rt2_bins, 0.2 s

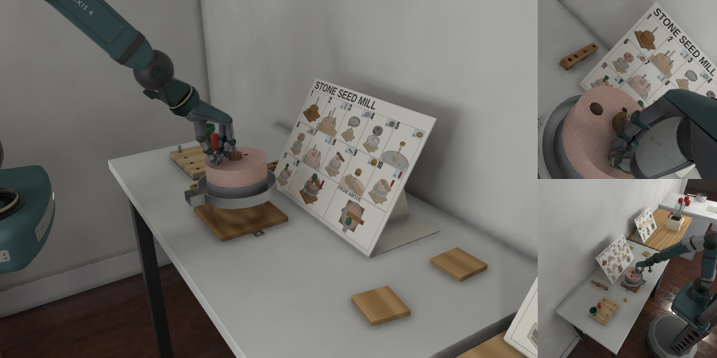R 493 130 172, 0 0 -100, 97 25 0, 0, tips 15 40 124, 24 55 125, 6 52 124. Base. Camera 365 -887 579, 21 88 -42, 97 -25 -5

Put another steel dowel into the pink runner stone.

0 141 116 128 128 128 118 255 128 128 128 128 128 128 128 128 128 128 128 128
